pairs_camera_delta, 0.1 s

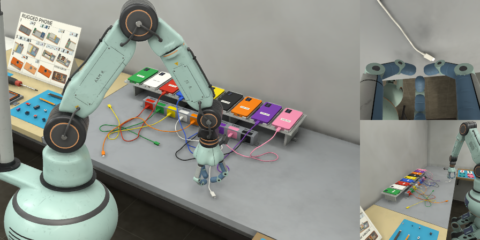R 89 197 1516, 0 85 53, 34 49 -80, 16, tips 0 -16 132, 14 8 133, -14 8 133. Base. Camera 1019, 0 -85 -53

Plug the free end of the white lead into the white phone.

position x=+4 y=+6 z=+9 rotation rx=+0.0 ry=+0.4 rz=+0.3 thumb thumb_x=+0 thumb_y=+0 thumb_z=+0 index index_x=-1 index_y=-1 index_z=+0 middle middle_x=+0 middle_y=+0 middle_z=+0 | base forward=+0 left=+0 turn_left=+0.0
